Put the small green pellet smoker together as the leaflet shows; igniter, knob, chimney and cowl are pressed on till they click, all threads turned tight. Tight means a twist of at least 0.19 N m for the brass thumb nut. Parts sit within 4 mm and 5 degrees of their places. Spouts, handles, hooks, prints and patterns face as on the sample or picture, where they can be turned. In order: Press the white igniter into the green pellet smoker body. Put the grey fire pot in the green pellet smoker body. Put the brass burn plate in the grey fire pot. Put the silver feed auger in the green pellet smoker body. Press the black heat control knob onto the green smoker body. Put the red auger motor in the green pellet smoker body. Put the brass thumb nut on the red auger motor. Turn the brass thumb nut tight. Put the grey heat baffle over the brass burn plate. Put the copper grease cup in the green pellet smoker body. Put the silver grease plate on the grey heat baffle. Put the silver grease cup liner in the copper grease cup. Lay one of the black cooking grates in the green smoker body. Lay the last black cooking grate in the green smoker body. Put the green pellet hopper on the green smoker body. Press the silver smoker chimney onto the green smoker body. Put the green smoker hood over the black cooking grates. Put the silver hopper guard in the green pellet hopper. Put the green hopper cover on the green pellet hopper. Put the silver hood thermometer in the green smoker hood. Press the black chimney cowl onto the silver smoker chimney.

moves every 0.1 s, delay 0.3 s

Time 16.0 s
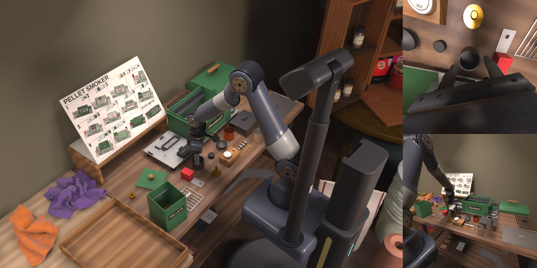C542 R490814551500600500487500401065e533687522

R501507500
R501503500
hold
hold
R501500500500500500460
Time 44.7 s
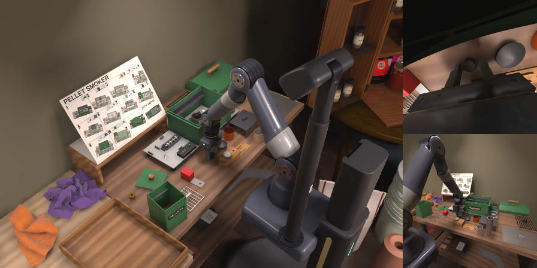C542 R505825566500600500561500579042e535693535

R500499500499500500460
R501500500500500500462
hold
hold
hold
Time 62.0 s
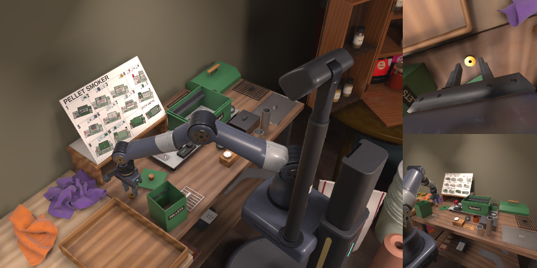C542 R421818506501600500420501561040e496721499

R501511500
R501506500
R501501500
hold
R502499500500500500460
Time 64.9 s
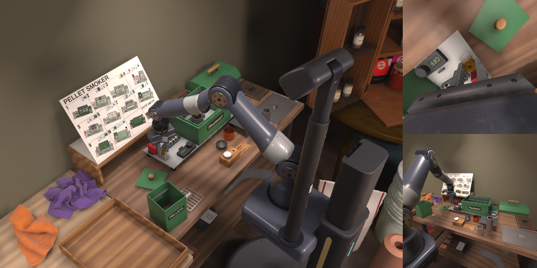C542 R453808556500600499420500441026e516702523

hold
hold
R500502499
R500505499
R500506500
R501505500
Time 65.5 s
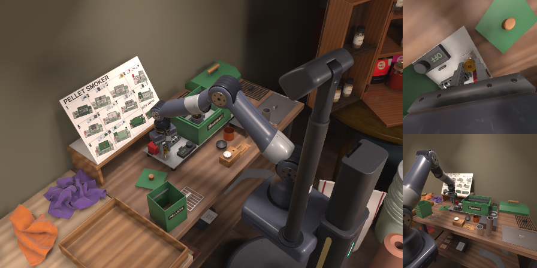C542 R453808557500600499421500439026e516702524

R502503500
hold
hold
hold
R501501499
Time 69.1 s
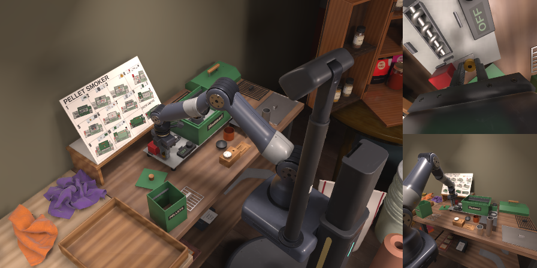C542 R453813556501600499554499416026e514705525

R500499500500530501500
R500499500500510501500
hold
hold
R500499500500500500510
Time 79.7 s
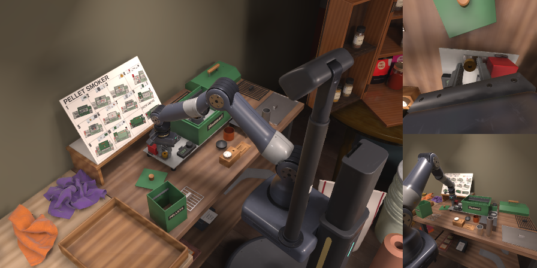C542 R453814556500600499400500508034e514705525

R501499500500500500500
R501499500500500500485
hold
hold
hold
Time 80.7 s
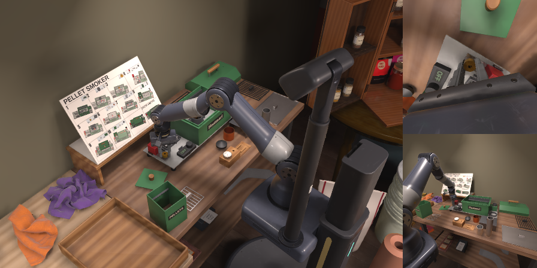C542 R453814556501600499401501488027e514705525

R501499500500552500500
R501499500500552500500
R501499500500552500500
R501499500500552500500
R501499500500552500500
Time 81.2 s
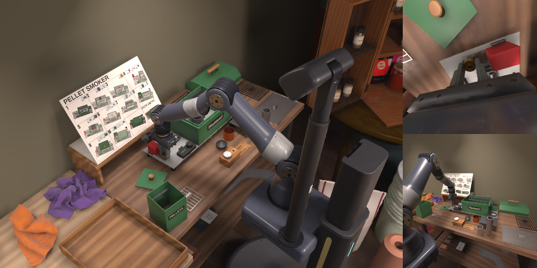C542 R453814556501600499439501579027e514705525

R501499500500552500500
R501499500500553500500
R501499500500553500500
R501499500500553500500
R501499500500552500500
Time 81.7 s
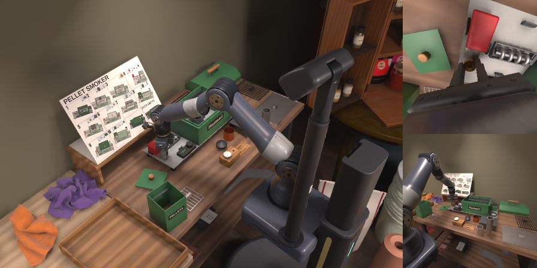C542 R453814556501600499522501598027e514705525

R501499500500551500500
R501499500500551500500
R501499500500552500500
R501499500500552500500
R501499500500553500500
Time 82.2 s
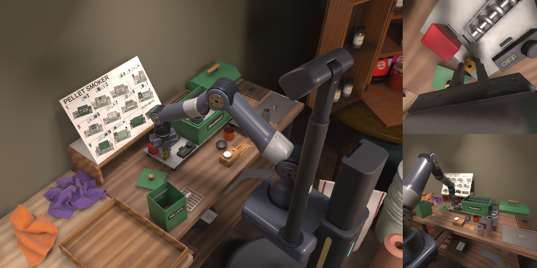C542 R453814556501600499594500535027e514705525

R501499500500552500500
R501499500500552500500
R501499500500552500500
R501499500500553500500
R501499500500553500500
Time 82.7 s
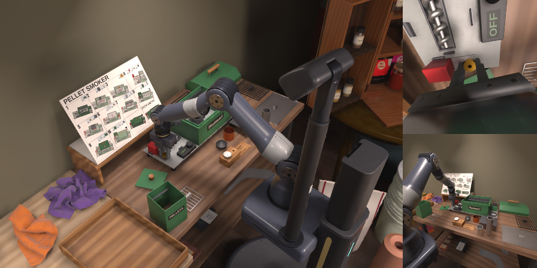C542 R453814556501600499575499434027e514705525

R501499500500552500500
R501499500500540500500
R501499500500519500500
hold
hold
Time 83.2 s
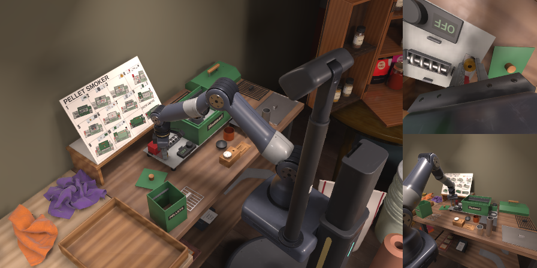C542 R453814556501600499488499401027e514705525

R501499500500500500510
R501499500500500500507
hold
hold
R501499500500496500500
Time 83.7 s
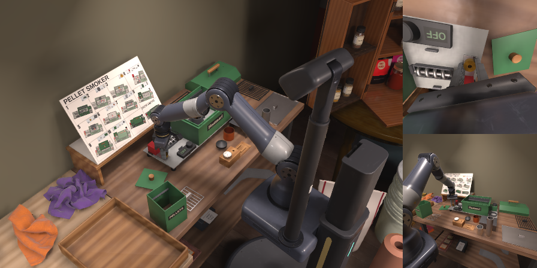C542 R453814556501600499479500402030e514705525

R501499500500478500500
R502499500500459500500
R502500499500449500500
R501499500500448501500
R501499500500448501500
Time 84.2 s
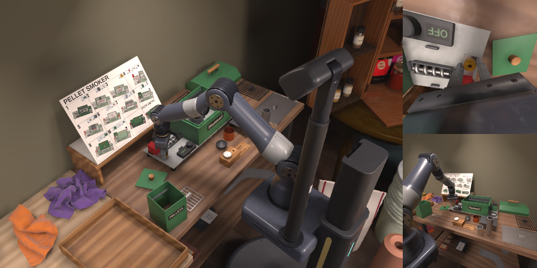C542 R453814556501600499502499400034e514705525

R501499500500448500500
R501499500500448500500
R501499500500449500500
R502499500500447500500
R501499499500447500500
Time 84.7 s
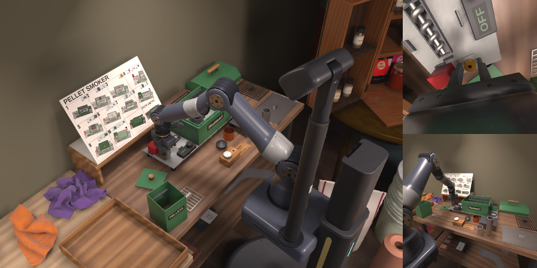C542 R453814556500600499578499438034e514705525

R501499500500448500500
R501499500500448500500
R502499500500448500500
R501499500500448500500
R501499500500448500500
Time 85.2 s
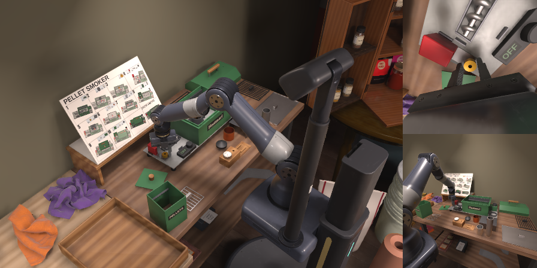C542 R453814556501600499595500530034e514705525

R501499500500448500500
R501499500500447500500
R501499500500448500500
R502499499500448500500
R502499499500448500500
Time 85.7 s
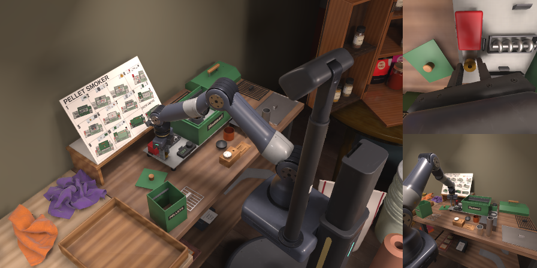C542 R453814556501600499518501598034e513705525

R501499500500449501500
R501499500500449501500
R501499500500449500500
R501499500500448500500
R501499500500448500500
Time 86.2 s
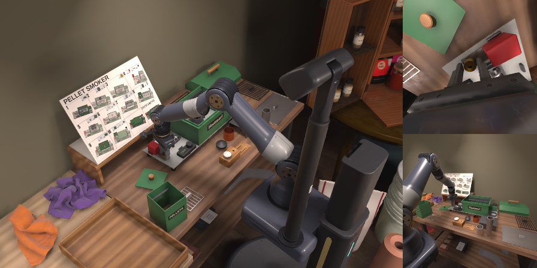C542 R453814556501600499435501576034e514705525

R501499500500451500500
R501499500500470500500
R502499500500489501500
hold
R501499500500500500486
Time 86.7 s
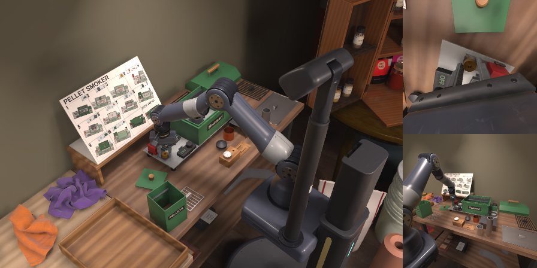C542 R453814556501600499401501486034e513705525

hold
hold
hold
R501499500500504500500
R501499500500522500492
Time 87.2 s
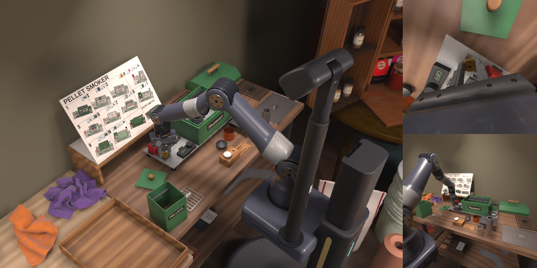C542 R453814556501600499402501481027e514705525

R501499500500541500500
R501499500500551500500
R501499500500552500500
R501499500500551500500
R501499500500552500500
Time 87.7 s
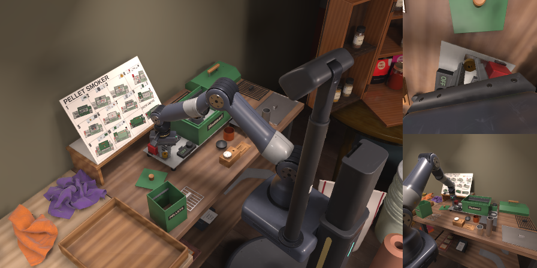C542 R453814556501600499403501523027e514705525

R501499500500552500500
R501499500500552500500
R501499500500552500500
R501499500500552500500
R501499500500552500500
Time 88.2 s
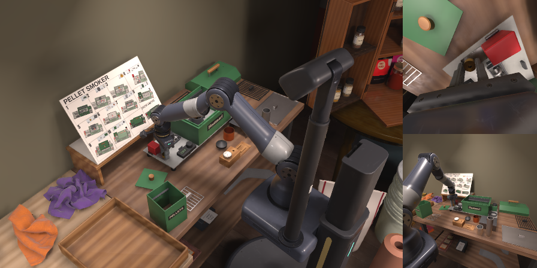C542 R453814556500600499465501594027e514705525

R501499500500552500500
R501499500500551500500
R501499500500552500500
R501499500500553500500
R501499500500553500500
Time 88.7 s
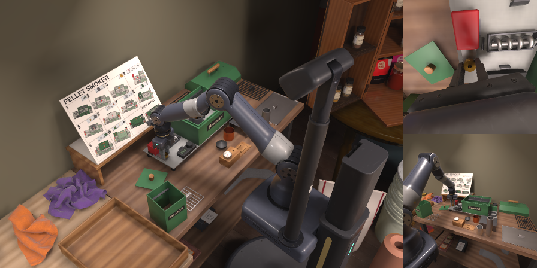C542 R453814556500600499551500586027e514705525

R501499500500551500500
R501499500500552500500
R501499500499553500500
R501499500499553500500
R501499500500552500500
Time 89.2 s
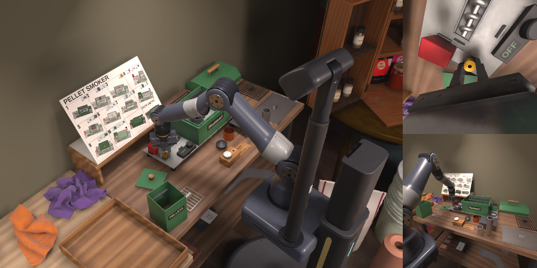C542 R453814556500600500600500497027e514705525

R501499500500551500500
R501500500500553500500
R501500500500552500500
R501500500500552500500
R501500500500549500500
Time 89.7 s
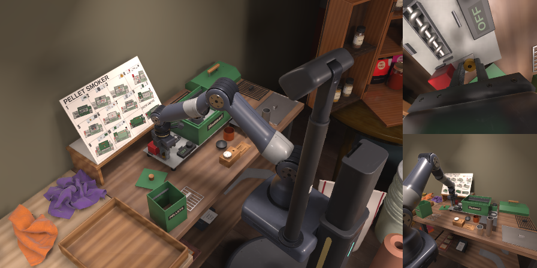C542 R453814556500600499552499415027e514705525

R501499500500531500500
hold
hold
hold
R501499500500500500510
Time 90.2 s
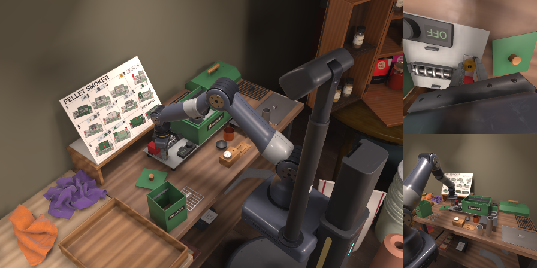C542 R453814556500600499479500402027e514705525

R501499500500500500507
hold
hold
R501500500500488500500
R501500500500467500500
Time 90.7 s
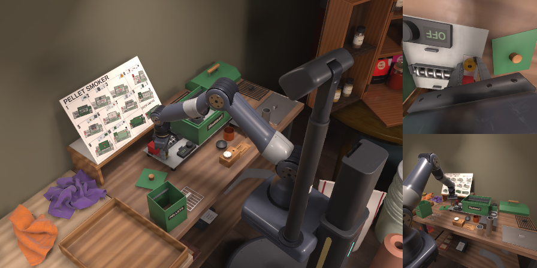C542 R453814556501600499479500402034e514705525

R502499500500453500500
R502499499500449500500
R501499500500448500500
R501499500500447500500
R501499500500448500500
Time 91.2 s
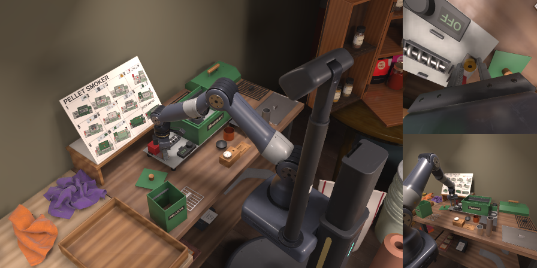C542 R453814556501600499530499405034e513705525

R501499500500448500500
R501499500500448500500
R501499500500447500500
R501499500500448500500
R501499500500448500500
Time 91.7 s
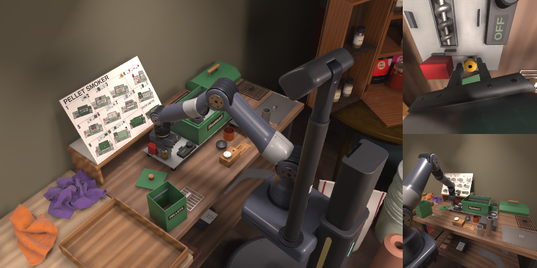C542 R453814556501600500598499481034e513705525

R502499499500448500500
R502499499499447500500
R501499500500447500500
R501499501500449500500
R501499500500449500500
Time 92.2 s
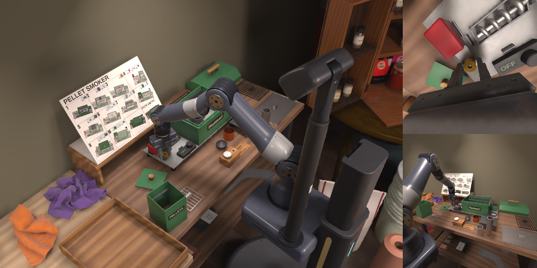C542 R453814556501600499569500572034e513705525

R501499500500448500500
R501499499500448500500
R501499499500448500500
R502499500500447500500
R502499500500448500500
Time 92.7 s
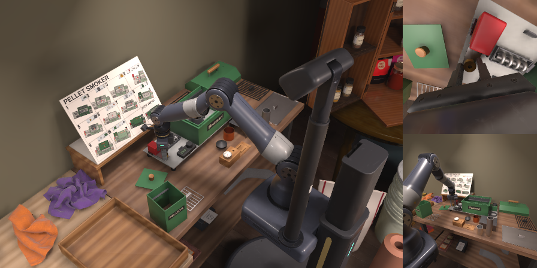C542 R453814556501600499489501599034e513705525

R501499500500447501500
R501499500500448501500
R501499500500448500500
R501499500500448500500
R501499500500460500500
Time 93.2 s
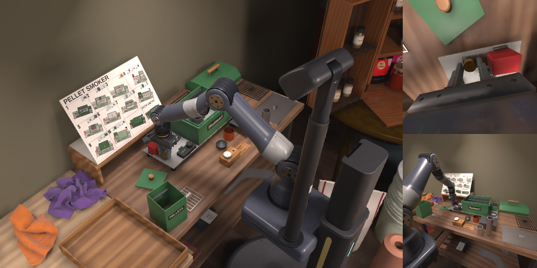C542 R453814556500600499407501537034e514705525

R502499500500481500500
hold
R501499500
R501499500500501500486
R501499500
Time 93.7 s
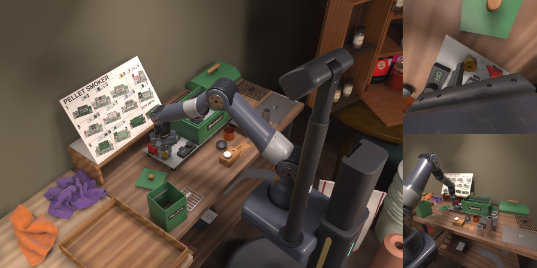C542 R453814556501600499402501481034e513705525

hold
hold
R501499500500511501492
R501499500500532501500
R501499500500547500500
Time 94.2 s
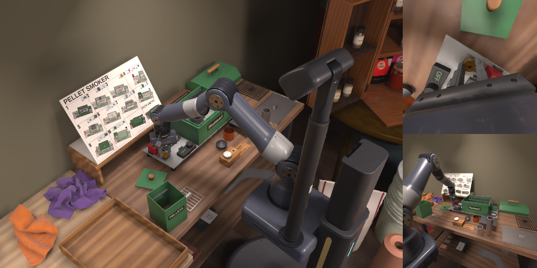C542 R453814556501600499402501482026e513706525

R501499500500552500500
R501499500500552500500
R501499500500552500500
R501499500500552500500
R501499500500552500500
